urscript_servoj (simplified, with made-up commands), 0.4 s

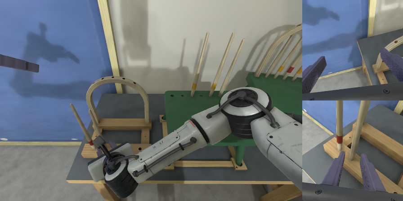R joints 81 -6 -118 100 18 -65 -78, 437 179 100, 64 44 -63, 57 -82 0, 36. L joints 84 88 -61 113 -97 64 20, 532 413 402, 76 -10 -65, -14 -99 0, 128. Torso joints 328. Base. Head 0 42. Camera 153 0 603, 74 0 -67, 0 -100 0
right: servoj([1.4083, -0.0969, -2.0676, 1.7438, 0.3099, -1.1283, -1.3537])
right: rq_move(183)
left: servoj([1.4688, 1.5327, -1.0699, 1.9803, -1.6955, 1.1155, 0.3533])
left: rq_move(0)
set_torso([0.328])
set_base([0.000, 0.000, 0.0000])
set_head([-0.0004, 0.7323])

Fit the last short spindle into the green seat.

right: servoj([1.3626, -0.1596, -2.0774, 1.5172, 0.3249, -0.9833, -1.4036])
set_base([0.000, 0.000, -0.0001])
set_head([-0.0023, 0.7308])
